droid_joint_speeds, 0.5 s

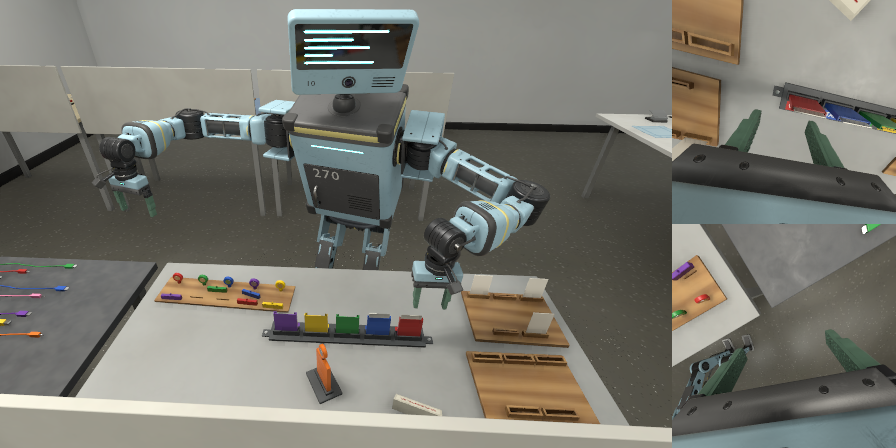R joints 112 86 -88 88 90 -92 1, 407 -603 197, 0 0 -100, 1 -100 0, 110. L joints 88 67 -70 111 82 -92 59, 442 362 138, 0 -1 -100, 30 -95 1, 62. Torso joints 453. Base. Camera 1147 351 816, -79 -28 -55, -34 94 1

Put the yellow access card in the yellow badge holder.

[0.00, 0.00, 0.00, 0.00, 0.00, 0.00, 0.00, 0.00, -0.18, 0.56, 0.07, -0.10, 0.14, 0.22, -0.64, 0.43, 0.000, 0.000, 0.000, 0.000]
